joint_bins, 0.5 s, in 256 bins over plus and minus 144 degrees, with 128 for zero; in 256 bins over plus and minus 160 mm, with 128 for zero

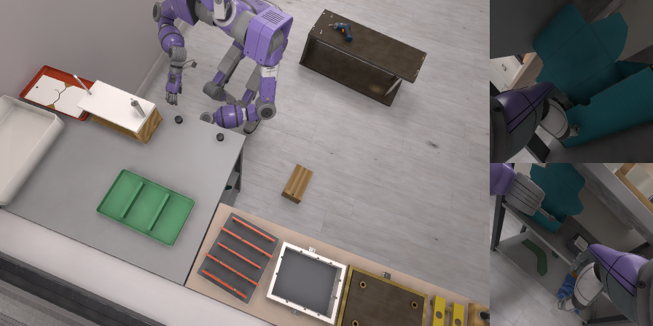R joints 32 53 -35 144 6 -69 40, 381 -153 564, 8 -6 -100, 93 35 5, 60, tips 15 9 125, 21 84 126, 4 84 126, -13 85 122. L joints 54 19 -51 91 -44 -90 95, 547 193 481, 35 35 -87, -62 -61 -50, 19, tips 15 -30 124, 21 -64 125, 4 -64 125, -12 -64 121. Torso joints 175. Base. Camera 843 575 1721, -30 -18 -94, -59 81 3

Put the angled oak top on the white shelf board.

128 128 128 128 128 128 128 159 128 128 128 128 128 128 128 128 128 128 128 128 128 129 129 132 128 126 125 109 128 132 128 128 124 128 128 124 128 128 124 128 128 128 128 128
